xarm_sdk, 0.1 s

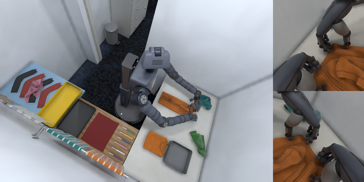R 664 4 798, -2 9 -100, 90 44 3, 44, tips 15 17 124, 21 76 126, 4 76 126, -13 77 122, -28 79 109. L 670 111 798, -3 -9 -100, -83 56 -3, 44, tips 15 -17 124, 21 -76 126, 4 -76 125, -12 -76 122, -28 -78 109. Base. Camera 73 -525 2085, -5 39 -92, 91 40 12
right.set_servo_cartesian([664.4, 4.3, 797.8, 178.4, -5.3, 116.4])
right.set_gripper_position(393)
right.move_thumb(15.0, 16.9, 124.2)
right.move_index(21.2, 76.2, 125.9)
right.move_middle(3.8, 76.2, 125.6)
right.move_ring(-12.5, 76.5, 121.8)
right.move_little(-27.9, 79.2, 109.4)
left.set_servo_cartesian([669.7, 111.2, 797.6, -178.4, -5.0, -123.9])
left.set_gripper_position(387)
left.move_thumb(15.1, -17.3, 123.9)
left.move_index(21.4, -75.9, 125.7)
left.move_middle(3.9, -76.0, 125.4)
left.move_ring(-12.4, -76.4, 122.0)
left.move_little(-28.1, -78.5, 109.5)
base.move(0.0, 0.0, 0.0)

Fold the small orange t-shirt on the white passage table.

right.set_servo_cartesian([663.1, 2.9, 794.6, 178.3, -5.2, 116.4])
right.set_gripper_position(293)
right.move_thumb(15.0, 21.9, 124.2)
right.move_index(21.2, 69.3, 125.9)
right.move_middle(3.8, 70.2, 125.6)
right.move_ring(-12.5, 71.5, 121.8)
right.move_little(-27.9, 75.2, 109.4)
left.set_servo_cartesian([669.1, 111.9, 794.4, -178.4, -5.1, -123.9])
left.set_gripper_position(301)
left.move_thumb(15.1, -21.3, 124.9)
left.move_index(21.4, -69.9, 125.7)
left.move_middle(3.9, -71.0, 125.4)
left.move_ring(-12.4, -70.4, 122.0)
left.move_little(-27.1, -74.5, 109.5)
